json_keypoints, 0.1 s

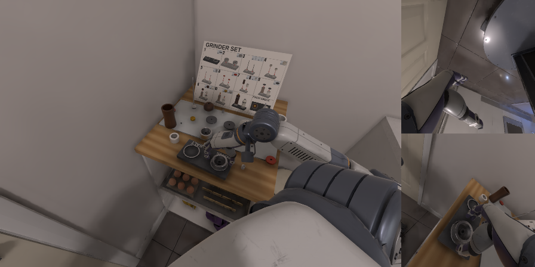R 345 -308 913, 0 0 -100, 87 50 0, 71, tips 15 4 124, 24 89 126, 6 90 125, -10 40 63, -22 39 57. L 117 216 583, -98 2 -21, -20 -46 87, 96, tips 15 12 123, 21 -106 124, 4 -106 125, -13 -107 122, -28 -104 102. Base. Head -37 47. Camera 114 -48 1413, 55 -41 -73, -60 -80 0
{"right": {"points": [345.8, -308.2, 1033.5, 305.9, -330.6, 913.6, 384.6, -285.3, 913.3], "thumb": [15.1, 3.9, 124.4], "index": [23.6, 89.3, 125.5], "middle": [6.0, 90.2, 125.0], "ring": [-9.9, 39.8, 63.2], "little": [-21.6, 39.4, 57.1]}, "left": {"points": [234.9, 212.7, 607.5, 106.2, 189.2, 633.1, 128.8, 242.1, 532.3], "thumb": [15.0, 12.0, 123.1], "index": [21.1, -105.6, 124.2], "middle": [4.0, -106.2, 125.3], "ring": [-12.6, -106.9, 121.5], "little": [-28.2, -104.4, 102.2]}, "base": [0.0, 0.0, 0.000], "head": [-0.645, 0.820]}

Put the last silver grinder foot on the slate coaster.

{"right": {"points": [345.8, -308.1, 1049.7, 305.6, -330.6, 929.9, 384.5, -285.4, 929.5], "thumb": [15.1, 3.7, 124.4], "index": [23.5, 89.4, 125.4], "middle": [6.0, 90.2, 125.1], "ring": [-9.9, 39.8, 65.2], "little": [-21.4, 40.0, 58.4]}, "left": {"points": [234.9, 212.8, 607.4, 106.2, 189.3, 633.0, 128.9, 242.2, 532.2]}, "base": [-0.1, -0.1, 0.000]}
